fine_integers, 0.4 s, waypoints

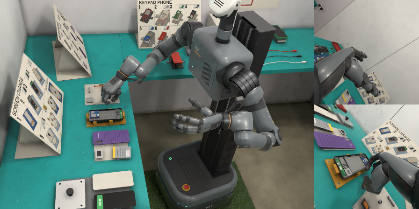R 537 -143 56, 18 1 -98, 93 31 17, 6, tips 17 30 107, 25 61 109, 6 44 75, -13 40 67. L 392 318 380, 60 -79 10, -80 -60 -1, 96, tips 17 13 122, 29 -106 123, 6 -107 125, -18 -107 121. Base. Camera 855 1019 1164, -33 -66 -68, -92 39 7
53678,-14252,5560,17562,24297,1734,605,1737,2996,10711,2525,6124,10890,560,4378,7472,-1311,4029,6657,39230,31792,38039,15747,-7908,17400,9600,1685,1265,12195,2905,-10595,12350,560,-10687,12460,-1800,-10705,12098,0,0,0

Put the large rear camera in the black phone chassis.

54972,-19361,4738,23487,20230,470,563,1729,3027,10699,2515,6201,10931,560,4377,7430,-1310,4029,6616,39247,31796,38028,15748,-7905,17401,9600,1683,1261,12196,2905,-10594,12350,560,-10686,12460,-1800,-10705,12098,-6,-1,2
